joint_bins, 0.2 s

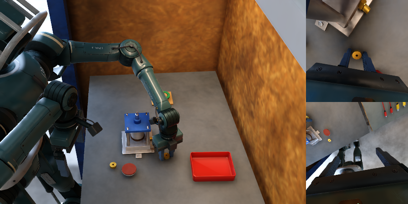R joints 132 53 -96 126 -53 98 -106, 299 -186 366, 0 0 -100, 0 -100 0, 110. L joints 83 27 -111 76 -90 65 -1, 518 158 12, -1 0 -100, 78 63 0, 34. Torso joints 454. Base. Camera 610 -768 1105, -12 74 -66, 98 17 2

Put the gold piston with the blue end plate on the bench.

128 128 128 128 128 128 128 255 135 131 130 135 130 134 112 79 128 128 128 128
